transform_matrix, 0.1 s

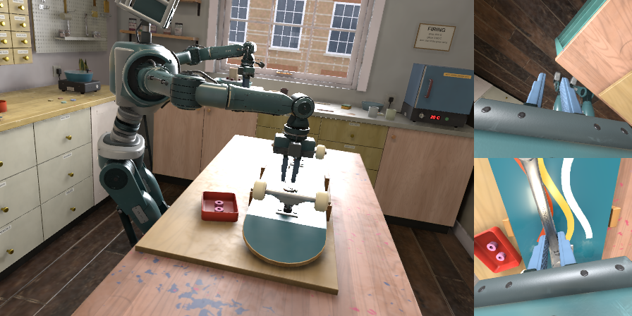R 438 -565 124, -1 0 -100, 95 -31 -1, 18. L 519 329 233, -1 0 -100, 5 -100 0, 26. Base. Camera 48 -1445 492, 24 91 -32, 97 -22 10
right matrix: 0.310 0.951 -0.011 0.438 0.951 -0.310 0.000 -0.565 -0.003 -0.010 -1.000 0.124; gripper: 0.018
left matrix: 0.999 0.047 -0.005 0.519 0.047 -0.999 0.002 0.329 -0.005 -0.002 -1.000 0.233; gripper: 0.026
base: 0.000 0.000 0.000

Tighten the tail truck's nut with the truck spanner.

right matrix: 0.486 0.874 -0.002 0.451 0.874 -0.486 0.000 -0.570 -0.001 -0.002 -1.000 0.124; gripper: 0.000
